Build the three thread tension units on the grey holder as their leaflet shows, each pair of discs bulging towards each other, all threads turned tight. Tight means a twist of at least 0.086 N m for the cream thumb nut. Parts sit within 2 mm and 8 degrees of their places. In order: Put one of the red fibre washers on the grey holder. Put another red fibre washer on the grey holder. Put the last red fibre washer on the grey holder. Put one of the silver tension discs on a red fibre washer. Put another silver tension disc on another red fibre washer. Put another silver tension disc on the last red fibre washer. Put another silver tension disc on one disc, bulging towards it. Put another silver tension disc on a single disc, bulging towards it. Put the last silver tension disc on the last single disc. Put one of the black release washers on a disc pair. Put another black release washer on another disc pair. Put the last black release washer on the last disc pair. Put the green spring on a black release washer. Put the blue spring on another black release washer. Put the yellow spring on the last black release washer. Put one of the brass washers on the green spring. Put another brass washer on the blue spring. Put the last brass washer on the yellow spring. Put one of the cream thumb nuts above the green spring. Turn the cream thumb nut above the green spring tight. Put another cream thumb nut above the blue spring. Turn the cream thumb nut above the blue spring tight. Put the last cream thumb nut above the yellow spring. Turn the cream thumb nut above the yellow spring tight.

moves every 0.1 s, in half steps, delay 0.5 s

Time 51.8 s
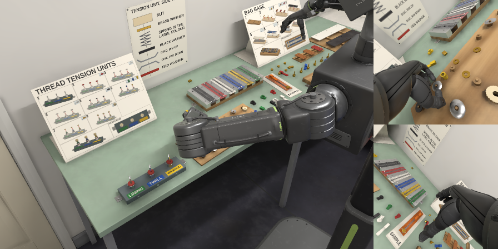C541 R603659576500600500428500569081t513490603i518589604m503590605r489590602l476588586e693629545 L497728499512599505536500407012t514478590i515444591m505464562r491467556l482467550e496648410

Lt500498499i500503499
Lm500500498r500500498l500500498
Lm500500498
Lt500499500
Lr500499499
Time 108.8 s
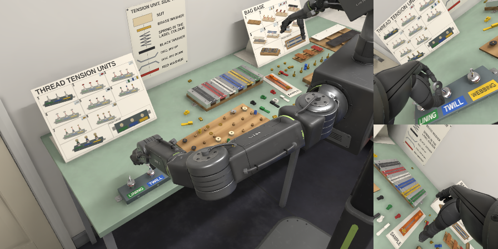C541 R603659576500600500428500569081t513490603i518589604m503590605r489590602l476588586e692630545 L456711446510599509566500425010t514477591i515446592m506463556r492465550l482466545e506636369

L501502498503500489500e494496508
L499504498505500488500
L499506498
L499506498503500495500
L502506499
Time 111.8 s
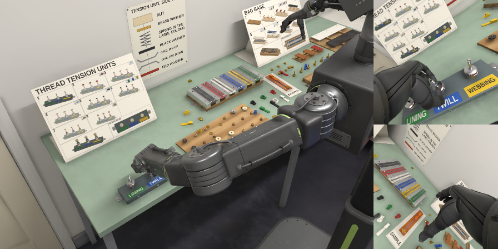C541 R603659576500600500428500569081t513490603i518589604m503590605r489590602l476588586e692630545 L456720445516598511566498425011t514478591i515446592m506463556r492465550l482466545e503638373

Lr500500502l500501503
Ll501500503
L502490499m500500501r500500502
L502478499r500500502
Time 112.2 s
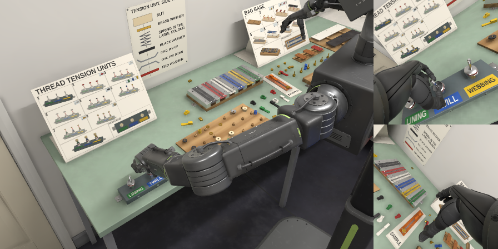C541 R603659576500600500428500569081t513490603i518589604m503590605r489590602l476588586e692630545 L456720446516598511566498425017t513482591i514441592m506463558r492466551l482466546e503638373

L502452501
L505422503
L523412521t500501500i500499500r500501501
L552426550500502500500
L581452579500506500500e491484513
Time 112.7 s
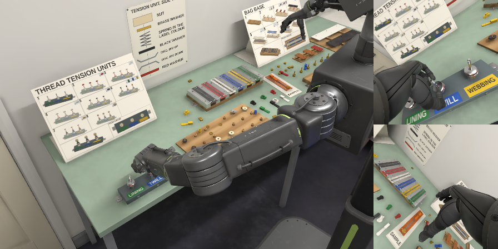C541 R603659576500600500428500569081t513490603i518589604m503590605r489590602l476588586e692630545 L456720446516598511566498425018t514482591i514440592m506463562r492466554l482467550e504638373

L597476599501508502500i500499499e479488535
L606492609501512502500e473490551
L611502612501512502500
L613508611501514502500
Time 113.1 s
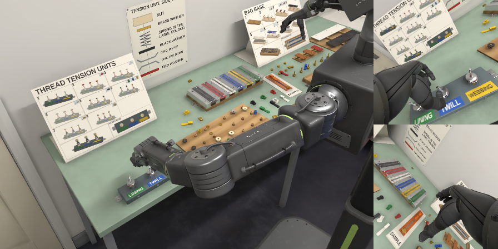C541 R603659576500600500428500569081t513490603i518589604m503590605r489590602l476588586e692630545 L457709447516598511566498425018t514482591i514439592m506463562r492466555l482467550e506635369

L613512611501512502500
L613518611501512502500
L611520612501512502500e471516608
L610524610501514502500
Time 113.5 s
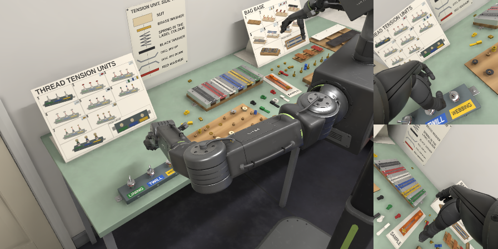C541 R603659576500600500428500569081t513490603i518589604m503590605r489590602l476588586e692630545 L471705462515598510563498422019t514482591i514438591m506463562r492467556l482467550e502633375

L610524610501514502500
L610524610501514504500
L610524610501512504500
L610524610501512502500e509534633
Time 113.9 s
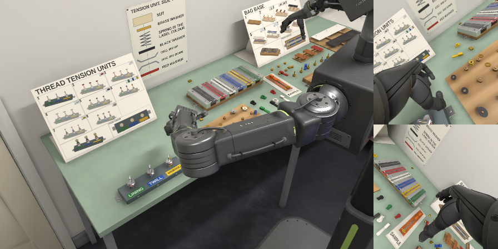C541 R603659576500600500428500569081t513490603i518589604m503590605r489590602l476588586e692630545 L488707480514599509557499418020t514482591i514438591m506463562r492467556l482467550e497635389

L612524609501512502500e518532634
L610524608501512502500e528530635
L610524608501512504500e541536636
L607524605501512504500e549536629
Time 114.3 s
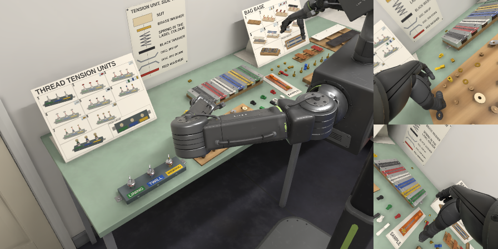C541 R603659576500600500428500569081t513490603i518589604m503590605r489590602l476588586e692630545 L504711497514599507551499414020t514482591i514438591m506463562r492467556l482467550e495640408

L601522598501510502500e554534618
L584518582e550526596
L564514563
L543508540502502501500
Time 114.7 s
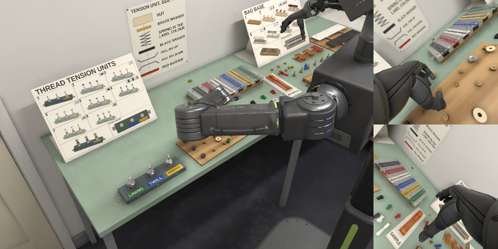C541 R603659576500600500428500569081t513490603i518589604m503590605r489590602l476588586e692630545 L521715515513599506546499411020t514482591i514438591m506463562r492467556l482467550e498645429

L523504521
hold
hold
hold
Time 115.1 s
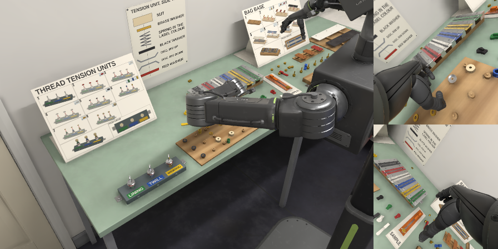C541 R603659576500600500428500569081t513490603i518589604m503590605r489590602l476588586e693630545 L536719530512599505541499409020t514482591i514438591m506463562r492467556l482467550e505649445

hold
hold
hold
L498498494
